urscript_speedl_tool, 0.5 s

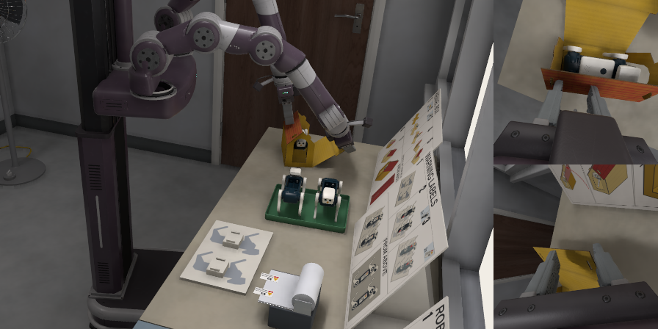R 363 736 1559, 42 64 64, 21 62 -76, 52. L 178 713 1668, 21 98 0, -2 0 -100, 40. Base. Camera 1636, 2 47 88, 100 -5 0

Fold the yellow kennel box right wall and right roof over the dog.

speedl(in_tool([-0.064, -0.084, -0.089, 0.02, -0.24, -0.57]), a=5) # right
rq_move(114) # right
speedl(in_tool([0.000, 0.000, 0.000, 0.00, 0.00, 0.00]), a=5) # left
rq_move(146) # left
set_base([0.000, 0.000, 0.000])
